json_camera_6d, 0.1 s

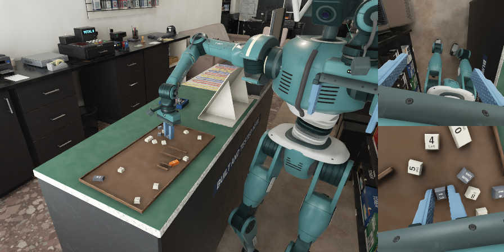R -91 40 1124, -2 88 48, -68 -36 64, 23. L 334 -20 552, -2 88 48, -72 -35 61, 110. Base. Camera 1440, 2 -88 -48
{"right": {"position": [-0.091, 0.040, 1.124], "rotation": [-0.734, 0.315, -0.602, -0.679, -0.365, 0.637], "gripper": 0.023}, "left": {"position": [0.334, -0.020, 0.552], "rotation": [-0.698, 0.328, -0.636, -0.716, -0.345, 0.607], "gripper": 0.110}, "base": [0.000, 0.000, 0.000]}

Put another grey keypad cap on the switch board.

{"right": {"position": [-0.090, 0.041, 1.124], "rotation": [-0.733, 0.308, -0.606, -0.680, -0.368, 0.635], "gripper": 0.008}, "left": {"position": [0.334, -0.020, 0.552], "rotation": [-0.698, 0.328, -0.636, -0.716, -0.345, 0.607], "gripper": 0.110}, "base": [0.000, 0.000, 0.000]}
